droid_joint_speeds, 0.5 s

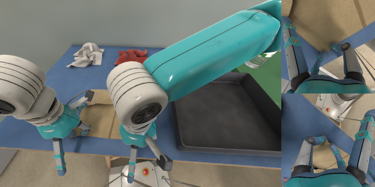R joints 58 15 -96 103 53 -76 35, 242 -17 13, -1 0 -100, 31 95 0, 21, tips 0 -17 123, 95 0 110, 0 18 123, -93 0 111. L joints 53 42 -94 114 -129 70 -4, 285 163 13, 0 -1 -100, -11 -99 1, 21, tips 0 17 123, 95 0 110, 0 -17 123, -96 0 108. Torso joints 557. Base. Head -9 52. Camera 150 -11 345, 61 -9 -78, -15 -99 0

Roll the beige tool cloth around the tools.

[0.01, -0.04, 0.01, -0.05, 0.02, 0.00, -0.02, 0.97, 0.000, 0.014, -0.001, 0.000, 0.000, 0.000, 0.000, -0.011, 0.000, 0.000, 0.000, 0.000, 0.00, -0.04, 0.00, -0.02, 0.00, 0.02, 0.02, 0.96, 0.000, -0.014, 0.000, -0.002, 0.000, 0.002, 0.000, 0.011, -0.001, 0.000, 0.000, 0.000, 0.000, 0.000, 0.000, 0.000, 0.00, 0.00]
